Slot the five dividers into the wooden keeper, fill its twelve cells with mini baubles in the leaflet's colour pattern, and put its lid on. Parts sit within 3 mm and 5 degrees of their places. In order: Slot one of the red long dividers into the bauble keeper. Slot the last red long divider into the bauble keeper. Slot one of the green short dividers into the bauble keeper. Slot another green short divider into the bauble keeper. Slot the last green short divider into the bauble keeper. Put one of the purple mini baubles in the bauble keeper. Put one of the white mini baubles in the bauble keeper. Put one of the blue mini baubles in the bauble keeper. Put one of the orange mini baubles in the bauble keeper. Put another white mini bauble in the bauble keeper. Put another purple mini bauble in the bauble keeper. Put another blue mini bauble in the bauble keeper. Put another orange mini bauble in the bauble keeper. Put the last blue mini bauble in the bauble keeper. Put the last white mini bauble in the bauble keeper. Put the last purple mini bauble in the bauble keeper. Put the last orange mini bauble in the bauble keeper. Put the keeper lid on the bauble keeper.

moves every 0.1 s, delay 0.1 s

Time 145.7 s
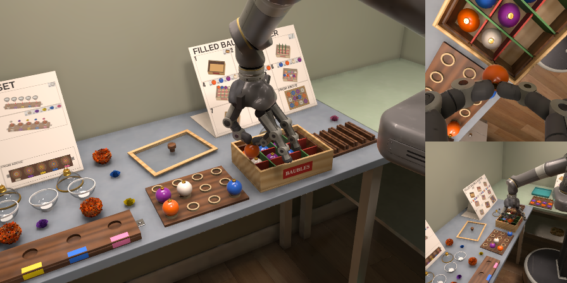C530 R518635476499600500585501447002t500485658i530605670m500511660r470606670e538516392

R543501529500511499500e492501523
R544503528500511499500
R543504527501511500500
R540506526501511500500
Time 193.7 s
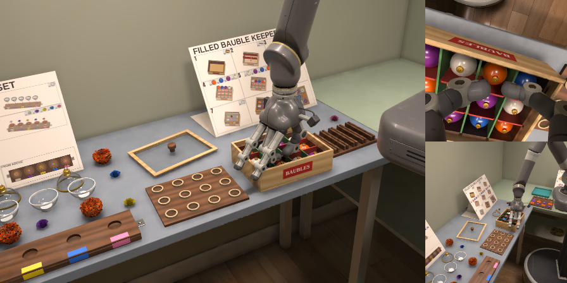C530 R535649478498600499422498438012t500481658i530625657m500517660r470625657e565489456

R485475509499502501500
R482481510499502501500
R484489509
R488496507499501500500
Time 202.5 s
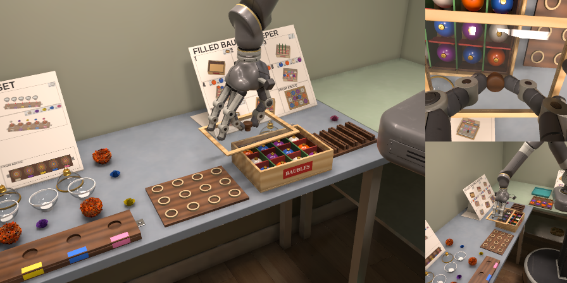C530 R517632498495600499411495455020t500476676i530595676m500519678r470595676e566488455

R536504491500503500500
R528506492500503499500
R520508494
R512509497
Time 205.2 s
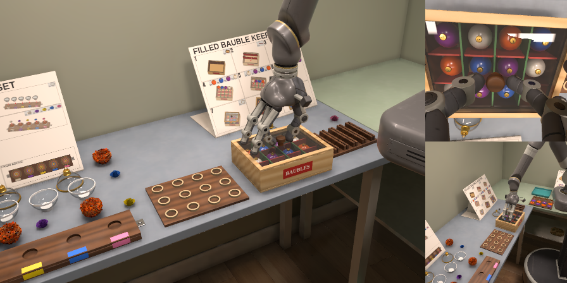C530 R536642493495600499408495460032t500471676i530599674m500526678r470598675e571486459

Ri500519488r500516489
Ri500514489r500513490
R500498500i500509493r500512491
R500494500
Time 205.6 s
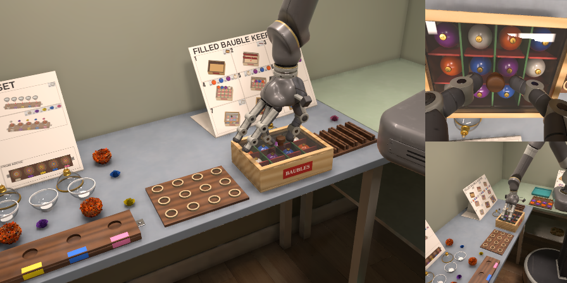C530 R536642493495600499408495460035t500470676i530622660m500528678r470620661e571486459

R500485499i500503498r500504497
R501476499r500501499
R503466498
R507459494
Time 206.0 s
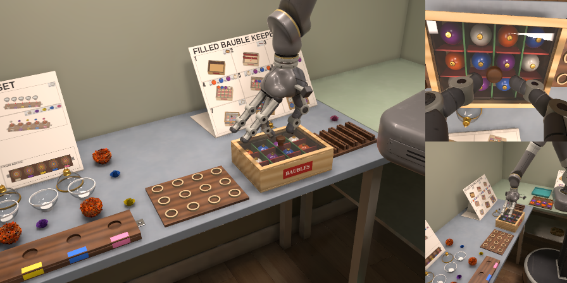C530 R536634492495600499408495460035t500469676i530624658m500528678r470624658e574483455

R512459489r500502498
R517464485
R519472483
R519481484
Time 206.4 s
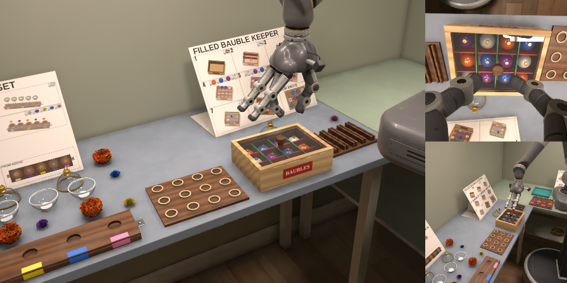C530 R542617487494600499409494460035t500469676i530624657m500528678r470623659e589474443

R517490486
R513497489499501499500
R508502493
R503505497
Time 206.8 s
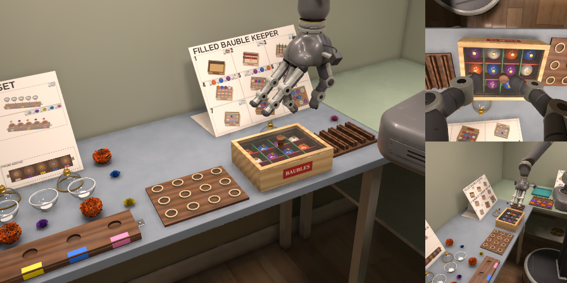C530 R549613482495600499408495461035t500469676i530624657m500528678r470623659e599470437

R500505499
hold
hold
hold
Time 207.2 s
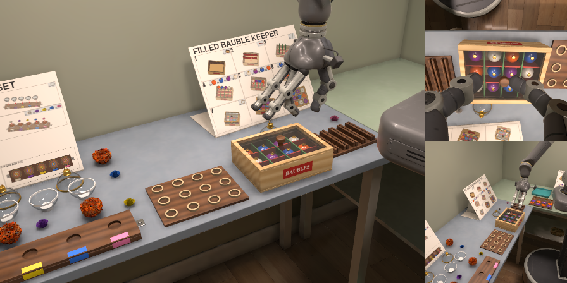C530 R549615481495600498408495461035t500469676i530624657m500528678r470623659e598470437

hold
hold
hold
hold
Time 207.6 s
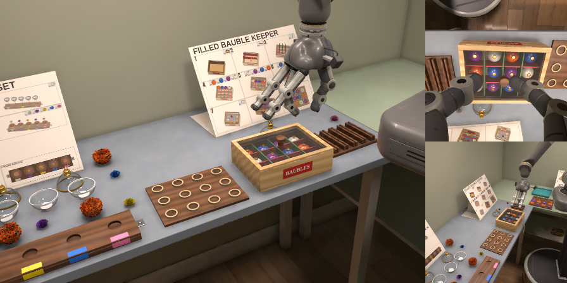C530 R549615481495600498408495461035t500469676i530624657m500528678r470623659e598470437

hold
hold
hold
hold
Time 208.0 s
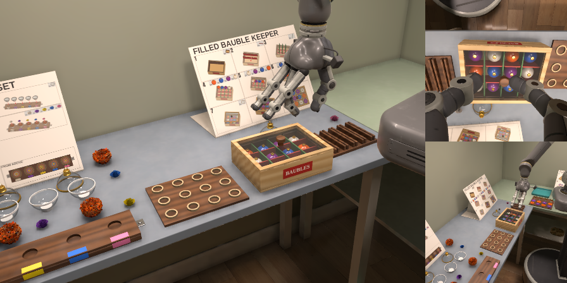C530 R549615481495600498408495461035t500469676i530624657m500528678r470623659e598470437

done
